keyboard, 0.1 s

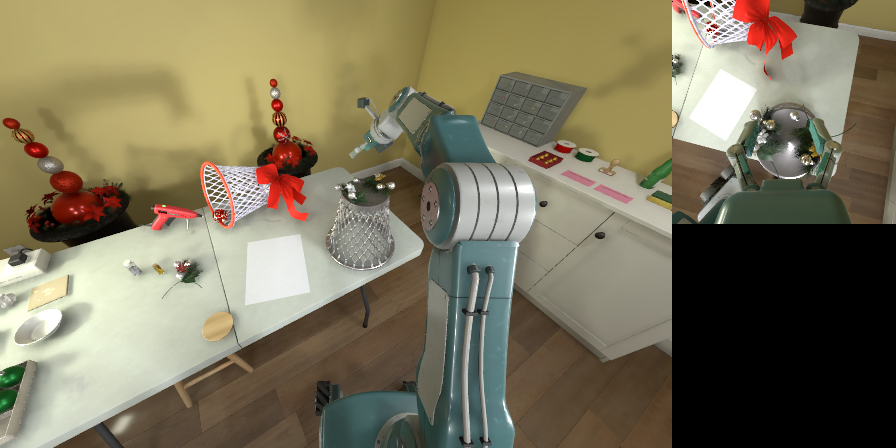R 72 352 663, -46 77 45, 71 1 71, 56. Base. Head 0 45. Camera 746, 0 70 71, 100 0 0

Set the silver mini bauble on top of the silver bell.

> d2 r11 s19 z14
